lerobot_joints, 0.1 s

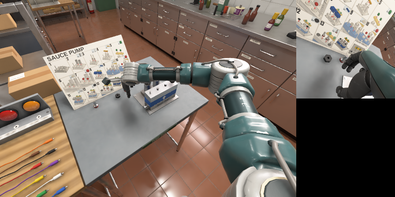R joints 80 42 -94 94 47 -62 70, 634 -128 947, -1 2 -100, 100 -8 -1, 44, tips 15 17 124, 24 76 125, 6 76 126, -10 40 66, -22 39 59. Torso joints 752. Base. Head -23 49. Camera 126 -35 1471, 61 -26 -75, -39 -92 0
{"j1.pos": 79.8, "j2.pos": 41.6, "j3.pos": -94.1, "j4.pos": 94.0, "j5.pos": 47.1, "j6.pos": -62.3, "j7.pos": 69.7, "grip.pos": 45, "thumb_x.pos": 15.0, "thumb_y.pos": 17.5, "thumb_z.pos": 124.2, "index_x.pos": 24.0, "index_y.pos": 76.3, "index_z.pos": 125.3, "middle_x.pos": 6.2, "middle_y.pos": 76.0, "middle_z.pos": 125.5, "ring_x.pos": -9.9, "ring_y.pos": 40.3, "ring_z.pos": 65.9, "little_x.pos": -21.5, "little_y.pos": 39.4, "little_z.pos": 59.2, "t1.pos": 752.2, "forward.pos": 0.0, "left.pos": 0.0, "turn_left.pos": 0.0, "pan.pos": -23.0, "tilt.pos": 48.7}

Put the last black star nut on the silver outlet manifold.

{"j1.pos": 79.0, "j2.pos": 38.1, "j3.pos": -94.5, "j4.pos": 85.6, "j5.pos": 52.3, "j6.pos": -52.7, "j7.pos": 56.4, "grip.pos": 45, "thumb_x.pos": 15.1, "thumb_y.pos": 17.3, "thumb_z.pos": 124.2, "index_x.pos": 23.2, "index_y.pos": 76.7, "index_z.pos": 125.2, "middle_x.pos": 6.1, "middle_y.pos": 76.0, "middle_z.pos": 125.5, "ring_x.pos": -9.9, "ring_y.pos": 40.3, "ring_z.pos": 65.7, "little_x.pos": -21.3, "little_y.pos": 39.5, "little_z.pos": 59.3, "t1.pos": 752.1, "forward.pos": 0.0, "left.pos": 0.0, "turn_left.pos": 0.0, "pan.pos": -23.0, "tilt.pos": 48.6}
